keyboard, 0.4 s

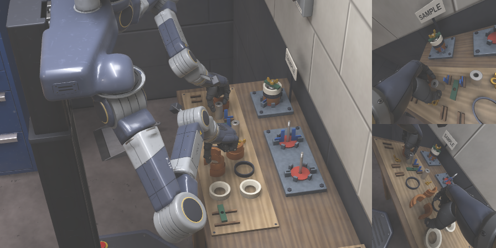R 38 1220 1313, -4 100 5, 73 0 68, 37, tips 15 10 124, 15 80 125, 6 44 74, -9 40 66, -21 39 60. L 50 1244 1567, 6 100 -6, -72 0 -70, 22, tips 15 -21 124, 15 -72 125, 6 -44 74, -10 -40 66, -21 -39 59. Base. Camera 1299, -3 64 76, 100 5 0

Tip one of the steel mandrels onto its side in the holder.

R> x1 thumb 0 1 0 index 0 2 0 middle 0 0 1 L> x11 thumb 1 -11 -2 index 1 9 -2 middle 1 0 -2 ring 0 1 -1
